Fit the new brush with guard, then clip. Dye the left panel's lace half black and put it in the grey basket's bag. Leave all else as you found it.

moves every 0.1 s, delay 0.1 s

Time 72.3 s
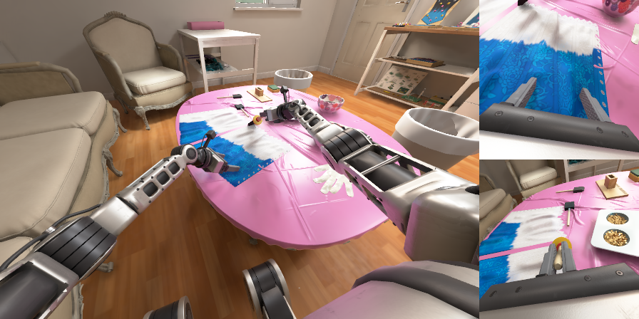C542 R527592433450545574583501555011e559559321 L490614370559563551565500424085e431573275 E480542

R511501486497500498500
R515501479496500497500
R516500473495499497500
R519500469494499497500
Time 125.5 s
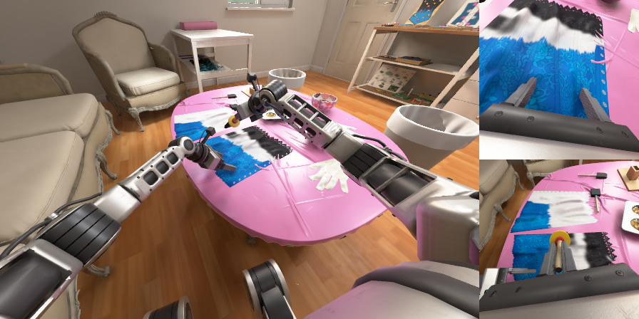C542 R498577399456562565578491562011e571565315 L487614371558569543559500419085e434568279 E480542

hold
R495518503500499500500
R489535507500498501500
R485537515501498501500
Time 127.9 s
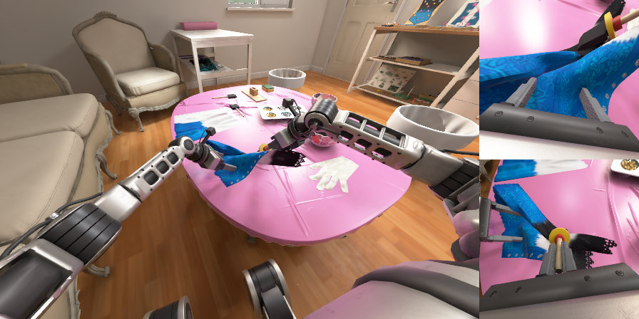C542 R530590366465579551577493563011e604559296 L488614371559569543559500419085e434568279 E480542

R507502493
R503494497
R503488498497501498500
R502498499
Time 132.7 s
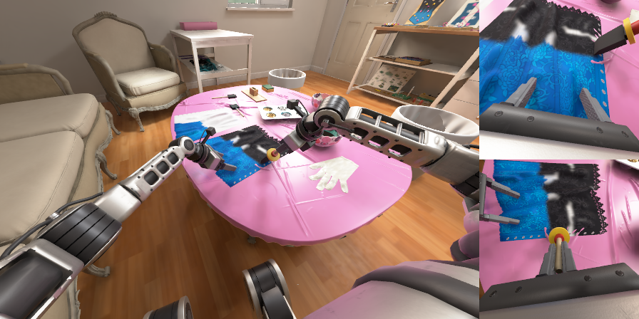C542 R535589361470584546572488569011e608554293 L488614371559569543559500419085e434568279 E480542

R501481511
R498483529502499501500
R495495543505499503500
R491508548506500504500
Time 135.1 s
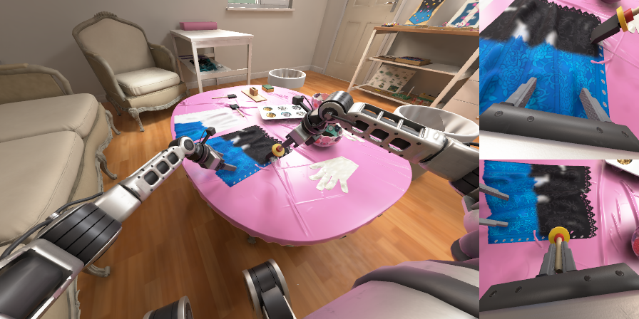C542 R541589368471584545571488569011e608554293 L488614371559569543559500419085e434568279 E480542

R511504483496501497500
R513504479495500497500
R513504480494500497500
R509504487
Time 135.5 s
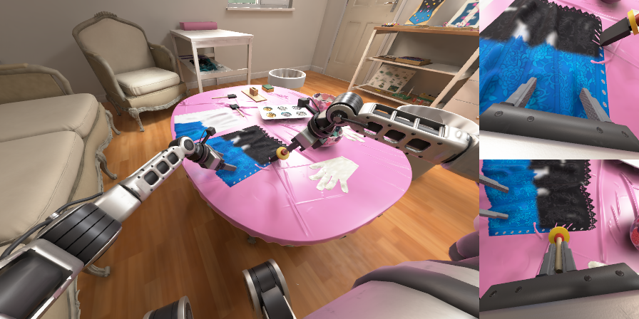C542 R544589363472585544572488569011e612549290 L488614371559569543559500419085e434568279 E480542

R505502494
R502490497
R501478497
R500480499
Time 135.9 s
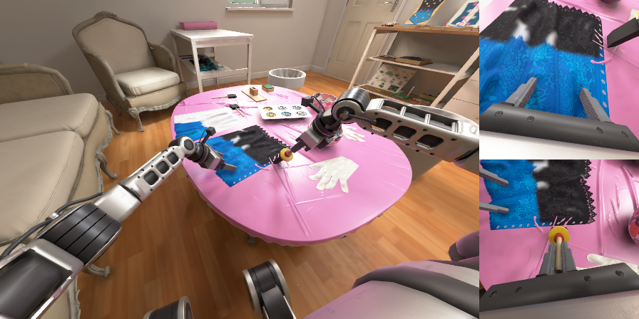C542 R547586359474588540572489569011e613546288 L488614371559569543559500419085e434568279 E480542

hold
hold
hold
R489503520502500501500
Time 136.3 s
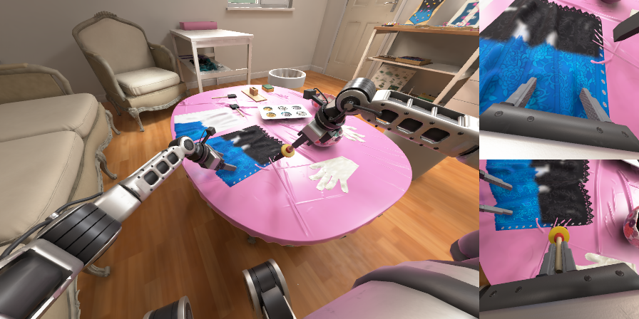C542 R547582359474588540572489569011e613545288 L488614371559569543559500419085e434568279 E480542

R478505539505500503500
R473506547506499504500
R474504548507499504500
R474505548507499504500
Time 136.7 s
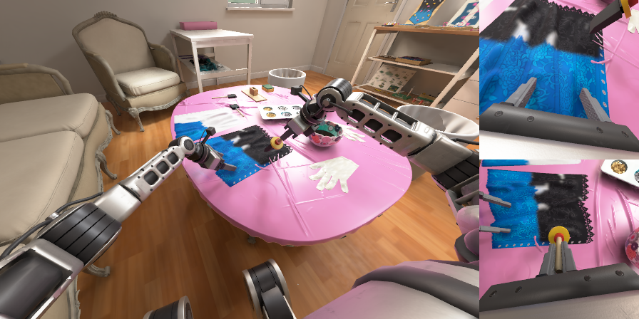C542 R539584372471585545571488569011e604555297 L488614371559569543559500419085e434568279 E480542

R474505547506499503500
R474505547506500503500
R473505547507500504500
R474505548507499504500
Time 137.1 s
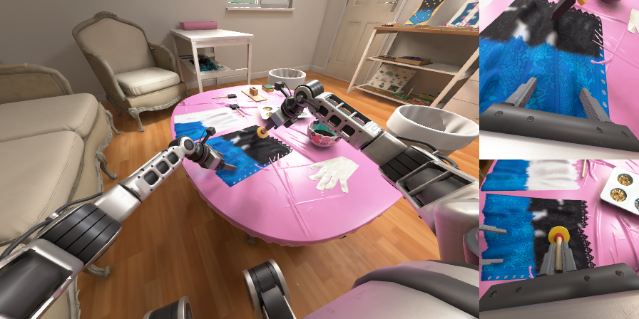C542 R527586394466578552571486569011e589562308 L488614371559569543559500419085e434568279 E480542

R475506547507499504500
R476510545506500503500
R478516540505500503500
R484520528504500502500
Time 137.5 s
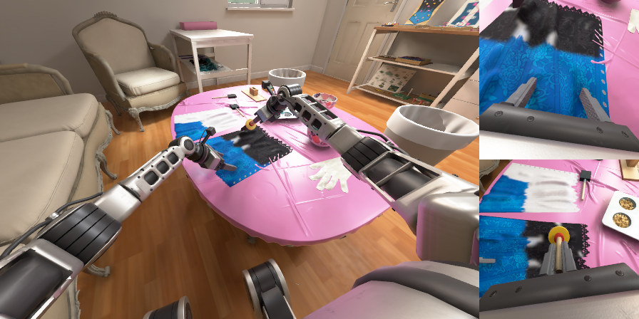C542 R516589413461572558571484568011e571562317 L488614371559569543559500419085e434568279 E480542

R492521516
R498514507
R501506501
R506504492499500499500
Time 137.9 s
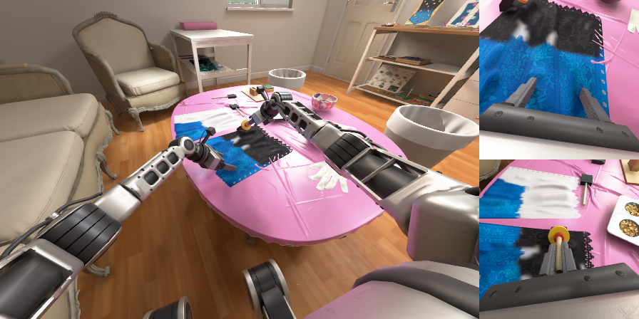C542 R513595420460569560572483568011e561561319 L488614371559569543559500419085e434568279 E480542

R511503483497500498500
R513501478496500497500
R512501479496500498500
R507502487
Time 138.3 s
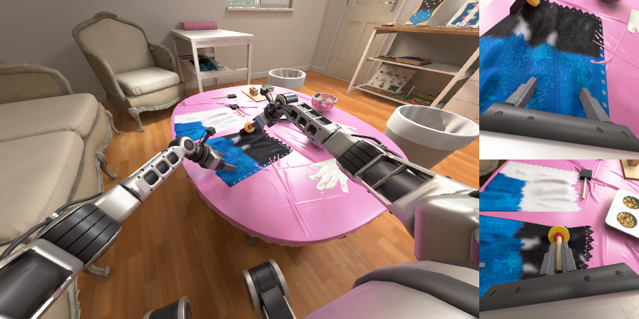C542 R517595413461571559571483568011e569564316 L488614371559569543559500419085e434568279 E480542

R503501494
R500490496498500498500
R497479492498500498500
R489479481498500499500
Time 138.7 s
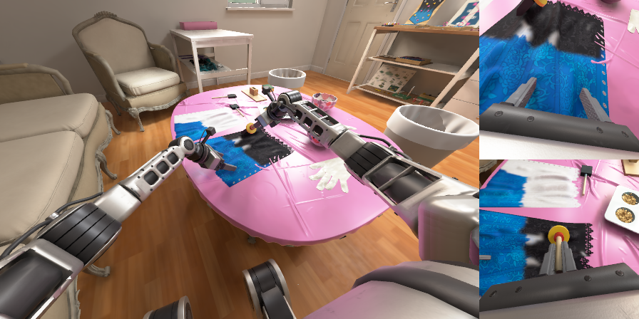C542 R518592409462573558571483568011e573564315 L488614371559569543559500419085e434568279 E480542

R482490470497501499500
R478498467497501498500
R478500472498500498500
R479507491500499500500
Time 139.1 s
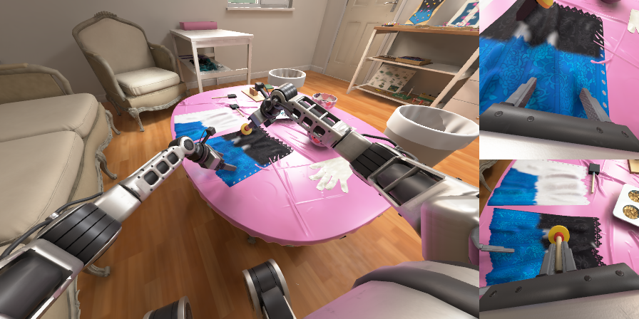C542 R511587397465575556572483568011e576564314 L488614371559569543559500419085e434568279 E480542

R481515510502499502500
R487519514
R494519509501500502500
R499513504
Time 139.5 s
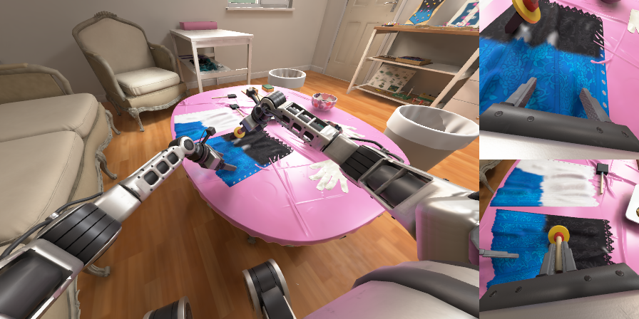C542 R504593399463574556571484568011e571566315 L488614371559569543559500419085e434568279 E480542

R501506500500500500500
R507503490497500497500
R513502480495501496500
R518502475494501496500
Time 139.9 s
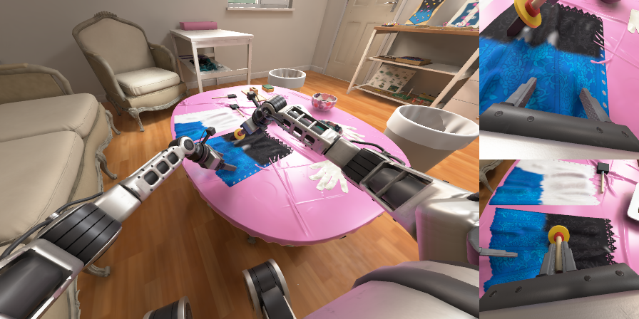C542 R505594397463574557571483568011e572567314 L488614371559569543559500419085e434568279 E480542

R517502476493501496500
R511503484
R505502492496500497500
R505491494
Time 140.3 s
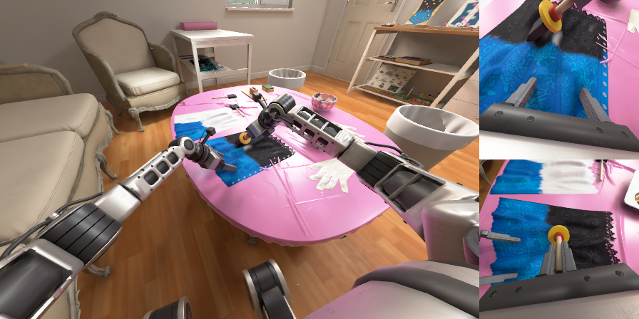C542 R510593390466577554572484568011e579567311 L488614371559569543559500419085e434568279 E480542

R508480491496500497500
R515479483496500497500
R520489477496500497500
R512503490498500499500
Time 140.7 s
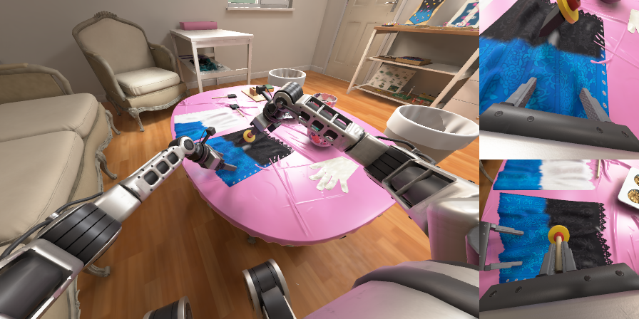C542 R514586385469580550571485569011e582563311 L488614371559569543559500419085e434568279 E480542

R499513508500500501500
R494520513501500502500
R495520510
R498513505501500500500
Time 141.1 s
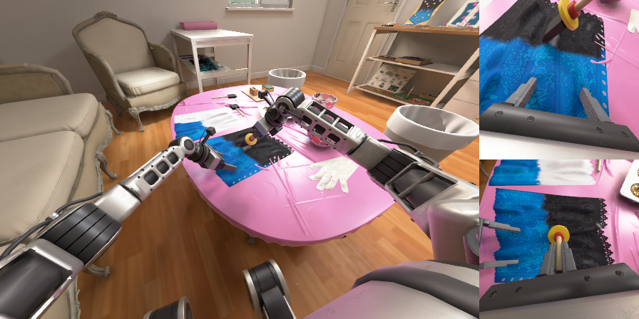C542 R516591385468581550571486569011e584564310 L488614371559569543559500419085e434568279 E480542

R501507498
R510505485496500497500
R516503474493501495500
R514503479
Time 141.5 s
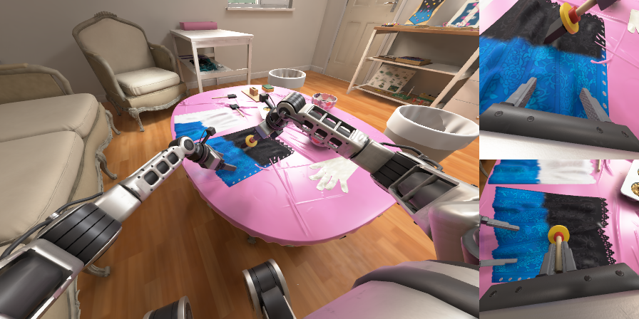C542 R517592382468580550571485569011e586565308 L488614371559569543559500419085e434568279 E480542

R507502491
R508491496496500497500
R516479495496500497500
R531479492496500498500
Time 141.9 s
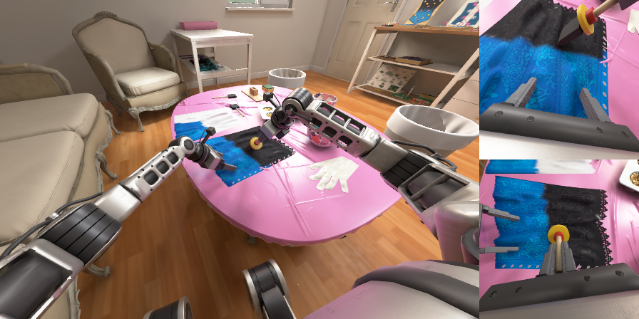C542 R522589378472584546571486569011e589563307 L488614371559569543559500419085e434568279 E480542

R545489489496501498500e529487483
R552496488496501497500
R550498490496500497500
R534504502
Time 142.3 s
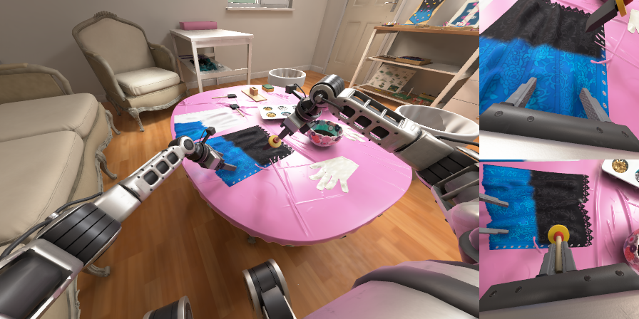C542 R541584373475587542571487569011e600557301 L488614371559569543559500419085e434568279 E480542

R516512513500500500500
R502519516501500501500
R497521513501500501500
R496515507
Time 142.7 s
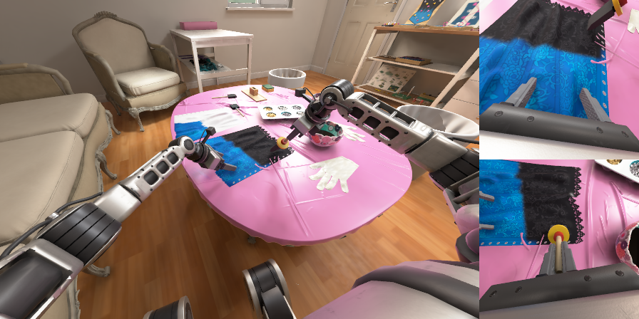C542 R547589377475587541571487569011e604555298 L488614371559569543559500419085e434568279 E480542

R499508501
R504506493498500498500
R507505487
R505505489496500498500
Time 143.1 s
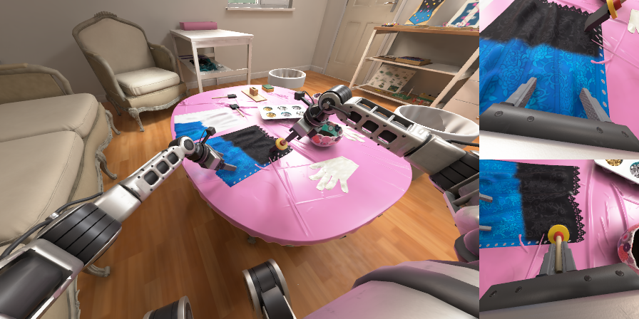C542 R547590378474586543571486569011e604556297 L488614371559569543559500419085e434568279 E480542

R503503495
R502492498497501498500
R501480498
R500482499
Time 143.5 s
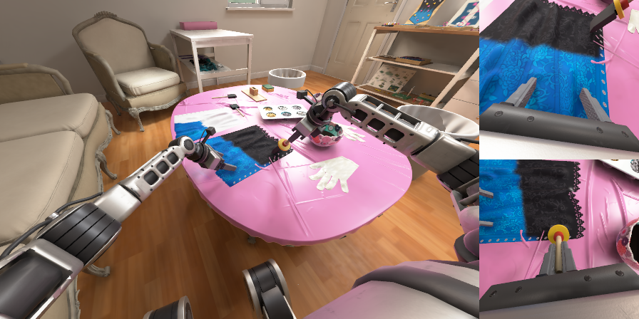C542 R548589375475588541571487569011e605554296 L488614371559569543559500419085e434568279 E480542

R500493500
hold
hold
R509487496499500499500 L498506498498500502490
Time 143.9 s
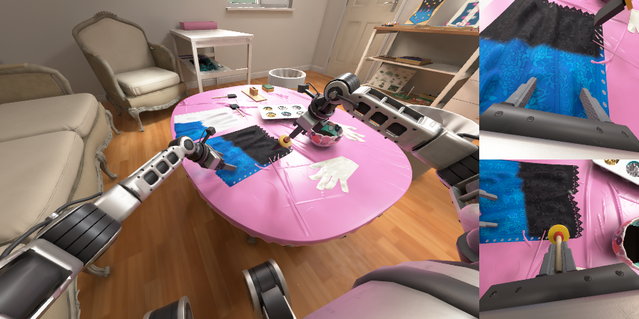C542 R548584374476588541571487569011e605553297 L488614371559569543559500419085e434568279 E480542

R517474491498500499500 L498503498498500502490
R521468488498500499500 L498502498499500501490
R521470488498500499500 L499502499499500501490
R521469488498500498500 L499502499499500501490
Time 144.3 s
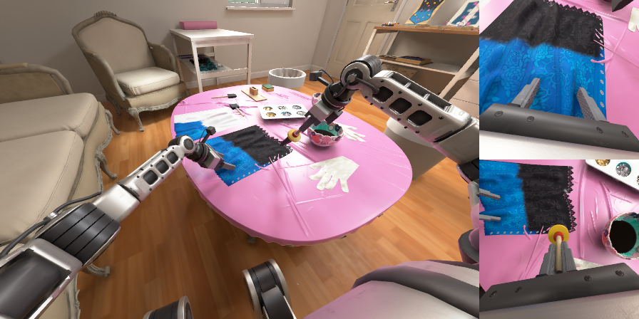C542 R554575371477589539571488569011e608548295 L487614370558569543559500419074e434568279 E480542

R519471489498500499500 L500502499500500500490
R512482493498500499500 L499502499500500500490
L499502500499500500490
L499502500499499501490
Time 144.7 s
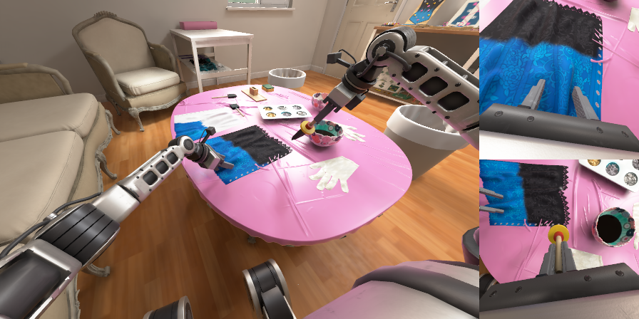C542 R562563366479591536571488570011e611543292 L487614370558569542559500419046e434568278 E480542

L500500500500499501490
L500489499500500500490
L499475499501500499490
L498462499502500498490e481490501
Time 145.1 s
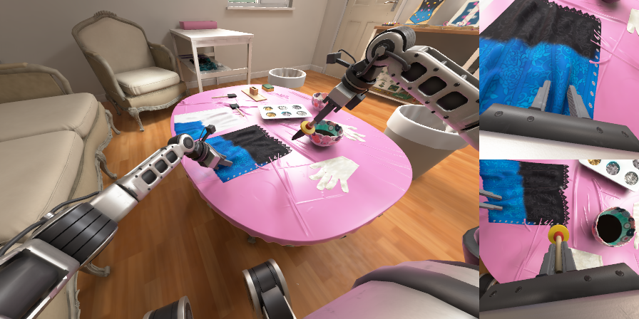C542 R562564366479591536571488570011e611543292 L487612370558570542559500420034e433568278 E480542

L499455499502500498490
L499447498502500497476
R497500501501501501500 L498442497502500496500
R482499507504504504500 L497439496503500495500
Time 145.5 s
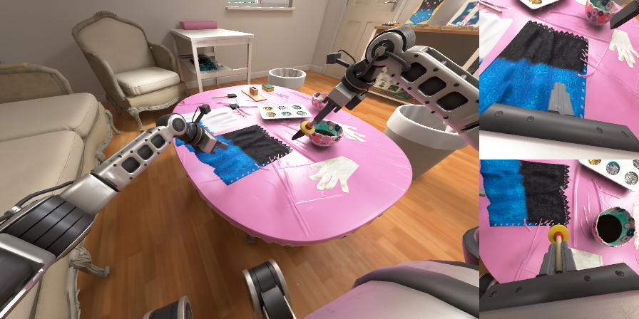C542 R562564366479591536571489570011e611543292 L487590369560566545560500420000e425563279 E480542

R465498512507507507500 L496439495503501495500e485481502
R457498515509508508500 L491443493503501496500e483481500
R456498515509508508500 L486448490503500496500e481485497
R456499515509509509500 L479455487503499496500e477490493
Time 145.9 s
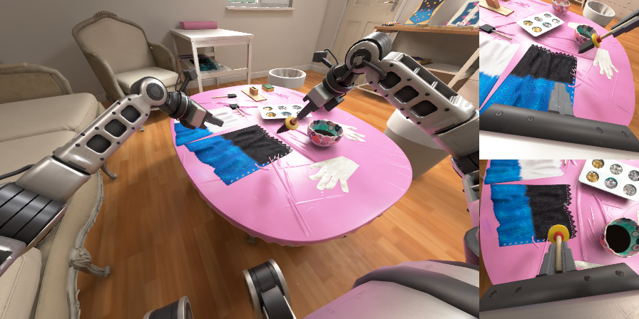C542 R547563372475584548579489561011e607547297 L483565366564560548559500420000e418555279 E480542

R457498515509509509500 L473460484503499496500e474493489
R458498515509508509500 L466466479503499496500e470496484
R457497515509508509500 L460471475502499497500e467499478
R457498514509509508500 L454477473502499497500e466501474
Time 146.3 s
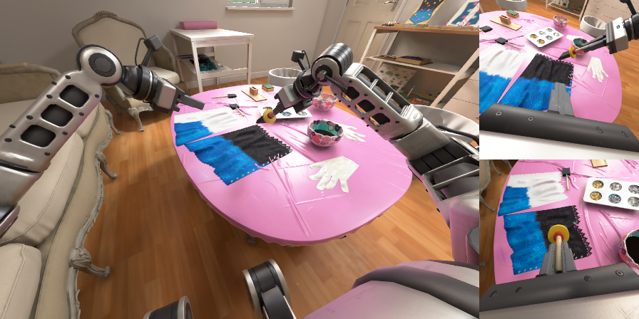C542 R529562378471573562587493549011e597554305 L471548359567554552561500421000e407552275 E480542

R458498514509509508500 L451480472502499497500
R458497515510509509500 L450481471502499497500
R461498514509508508500 L450481470502500497500
R476499508505505505500 L449481470502499497500
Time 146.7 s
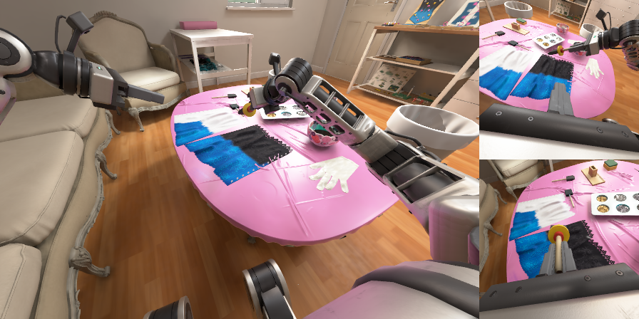C542 R512561384472562573593498538011e583561312 L452540348568550554562500422000e392553263 E480542

R492499502 L449481471502499497500
L450480470502499497500
L453482472502499497500
L470489483
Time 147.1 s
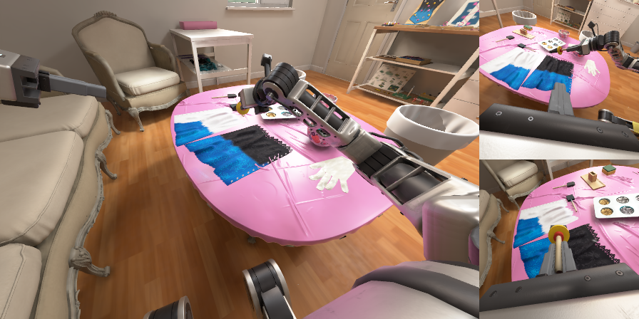C542 R506561386473558577594500533011e577563313 L428530333569544558564500423000e382552249 E480542

hold
hold
hold
L500500500
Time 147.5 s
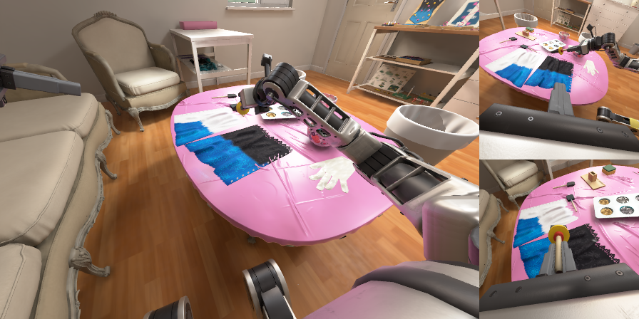C542 R506561386473558577594500533011e577563313 L423528331569543558564500423000e380551244 E480542

hold
R503500499500499499500 L503503502500500500540
R521501494496496496500 L516520511498500502540
R540501487492493492500 L530538521496500505540
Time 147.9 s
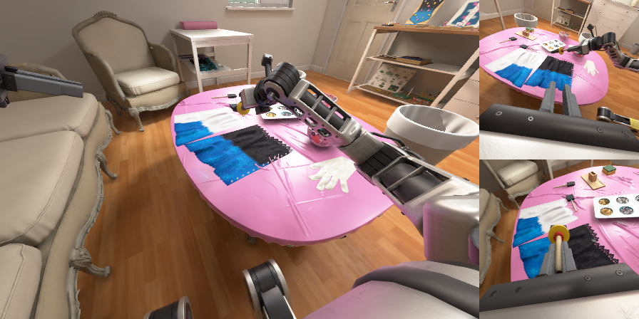C542 R507561386472559576594499535011e578563313 L424529332569544558564500423031e380552244 E480542

R549501484490491490500 L537545525495500506540
R550500483489490490500 L538545525495500506540
R550500483489490490500 L538546526495500506515
R550500483489491490500 L537546526495500507500
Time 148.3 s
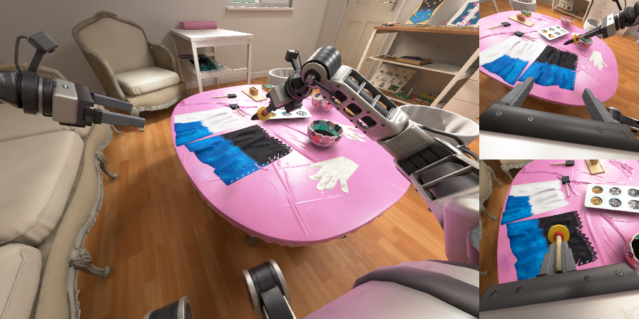C542 R528561379472573563588492548011e593556307 L440549342565554554564500423096e386556252 E480542

R550500483489491490500 L537546525495500507500e521505524
R550500483489491490500 L537545525495500506500
R551500483489491490500 L537545525495499506500
R547500484490491491500 L537545525495499506500
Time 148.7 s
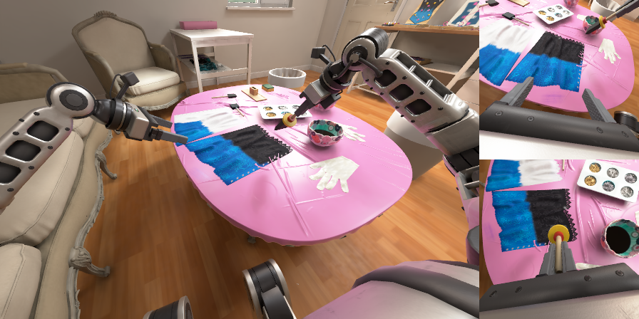C542 R547561372476584549580489559011e605548299 L454566352560563550564500423096e396559263 E480542

R529500490494494494500 L537545525495500506500
R510500497 L536545526495500506500
L535544525495500506500
L533543523495500506500
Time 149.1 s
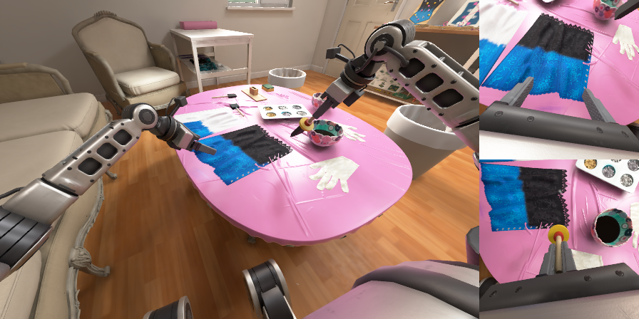C542 R560561367480590538573488567011e610543294 L470586362554571544564500423096e412562274 E480542

L527541519496499505500
L520539514498499503500
R500500500 L511535509
L505531506
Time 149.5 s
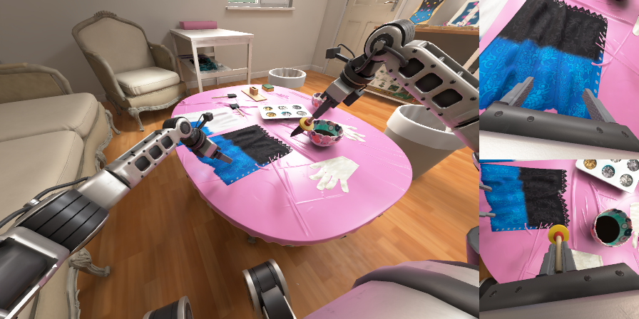C542 R560561368480590538573488567011e610543294 L483606371549578540564500423096e430562281 E480542

L502524503
L501517501
L500509501
hold
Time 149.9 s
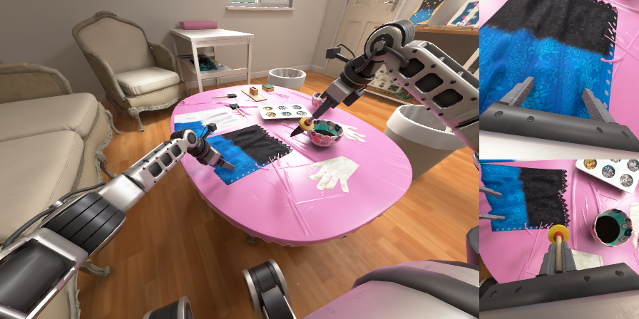C542 R560561368480590538573488567011e610543294 L484614372549577541564500423096e437564281 E480542

L499505499499500501500
hold
hold
L499505499499500501490
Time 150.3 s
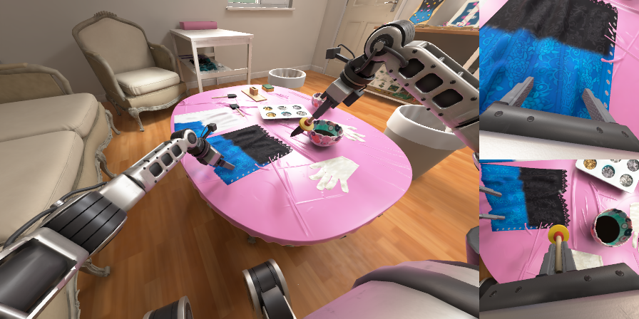C542 R560561368480590538573488567011e610543294 L484614372549577541564500423096e437564281 E480542

L499505499499500501490
L499505499499500500490
L499505499500500500490
L499505499499500501490
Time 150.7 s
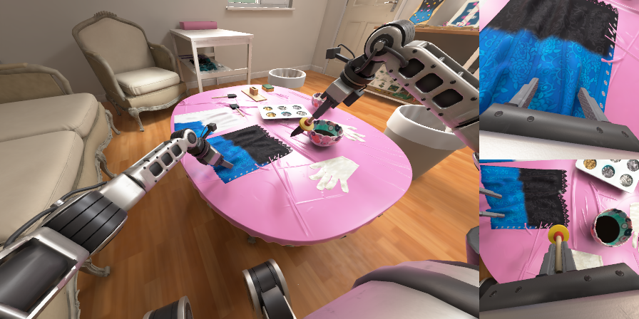C542 R560561368480590538573488567011e610543294 L484614373549577540564500423078e438563281 E480542

L499505499499500501490
L499505499499500501490
L499505499499500500490
L499505499499500501490
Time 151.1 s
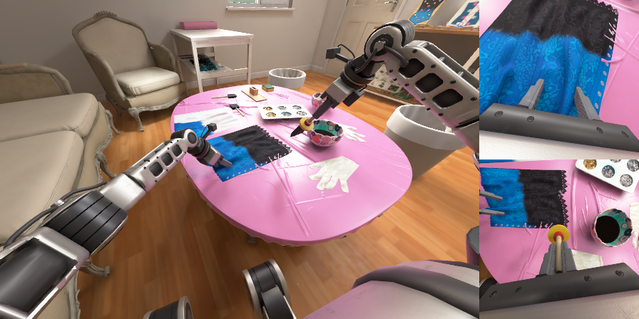C542 R560561368480590538573488567011e610543294 L484614373549577541564500423057e438563281 E480542

L499505498499500501490
L499505498499500501490
L499505498499500500490
L499505499499499500490
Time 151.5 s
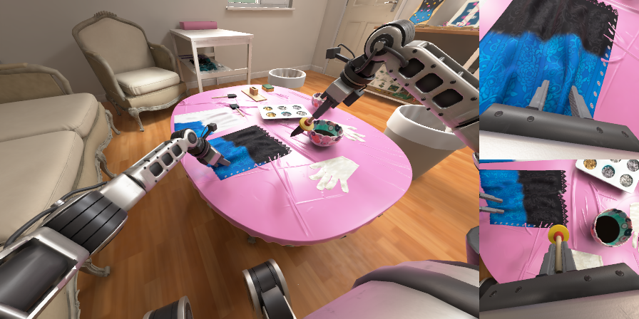C542 R560561368480590538573488567011e610543294 L484614373549577540564500423037e438563281 E480542

L499505499499499501490
L499505499499500501490
L498505499499500500490
L498505499499500500490
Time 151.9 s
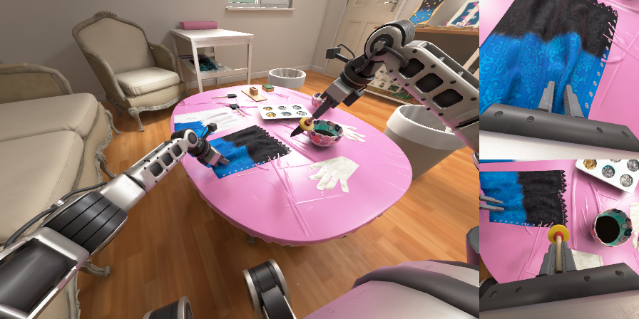C542 R560561368480590538573488567011e610543294 L484614373549577541564500423018e438564281 E480542

L499505498499500501491
L499505498499500501495
L499505498499500501495
hold
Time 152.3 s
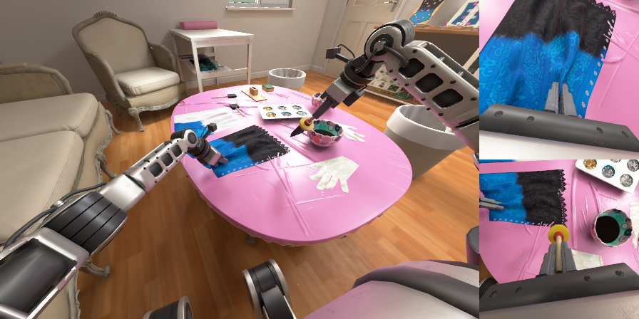C542 R560561368480590538573488567011e610543294 L484614373549577541564501423005e437564281 E480542

hold
hold
hold
L499492499499500499500e493496500
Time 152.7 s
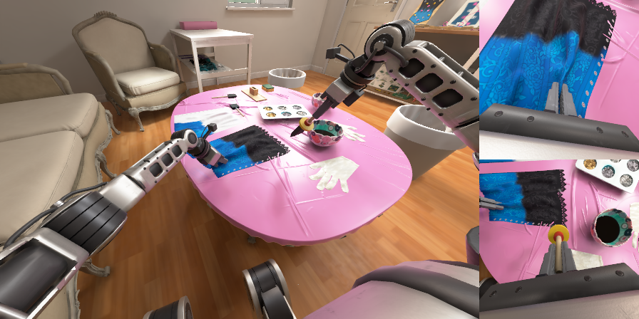C542 R560561368480590538573488567011e610543294 L484614373549577541564501423005e437564281 E480542

L499479499500500498500
L500467500502500497500
L501463500503500497500
L501456501505500494500
